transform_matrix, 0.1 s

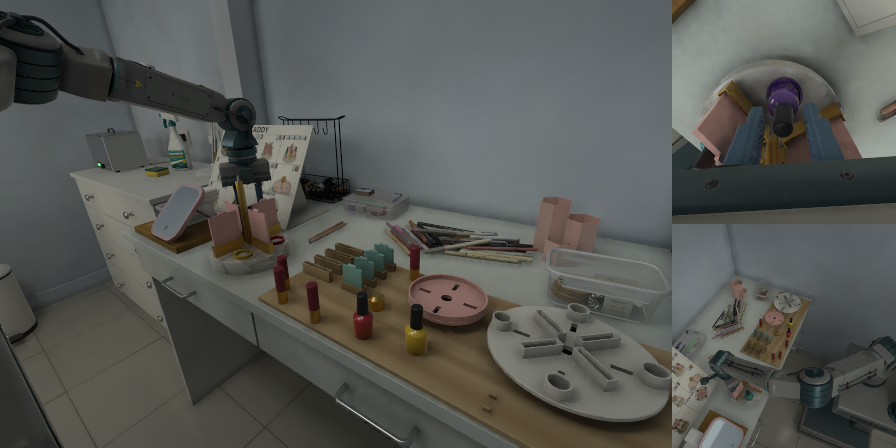R 637 275 92, -1 0 -100, 84 -55 0, 34. Base. Camera 177 -368 349, 72 59 -37, 61 -79 -7
matrix: 0.546 0.838 -0.007 0.637 0.838 -0.546 -0.002 0.275 -0.006 -0.005 -1.000 0.092; gripper: 0.034
base: 0.000 0.000 0.000

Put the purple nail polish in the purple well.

matrix: 0.546 0.838 -0.006 0.637 0.838 -0.546 -0.002 0.275 -0.005 -0.005 -1.000 0.093
